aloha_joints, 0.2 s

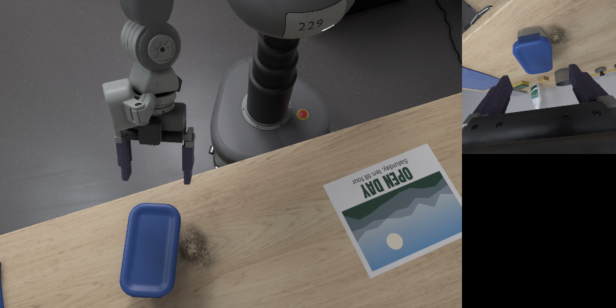R joints 81 46 35 110 14 -2 -55, 432 -426 166, 58 -24 -78, 37 93 -1, 94. Torso joints 271. Camera 694 -381 853, -35 12 -93, 31 95 0
[1.408, 0.797, 0.608, 1.926, 0.251, -0.042, -0.953, 1.00, 0.271]

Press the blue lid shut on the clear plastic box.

[1.430, 0.789, 0.622, 1.948, 0.246, -0.042, -0.955, 1.00, 0.271]
